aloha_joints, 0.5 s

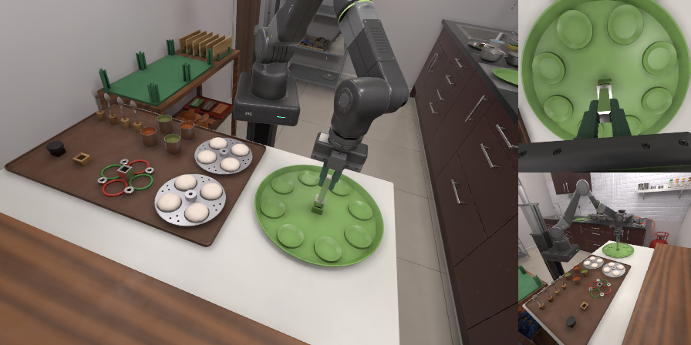R joints -22 49 73 0 59 39, 617 149 109, 0 -1 -100, 30 95 -1, 15. Torso joints 423. Base. Camera 1092 -43 552, -74 4 -67, -4 99 10
[-0.376, 0.853, 1.270, -0.005, 1.021, 0.683, 0.14, 0.423, 0.000, 0.000, 0.000]

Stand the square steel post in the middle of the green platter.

[-0.376, 0.881, 1.281, -0.005, 0.981, 0.682, 0.09, 0.423, 0.000, 0.000, 0.000]
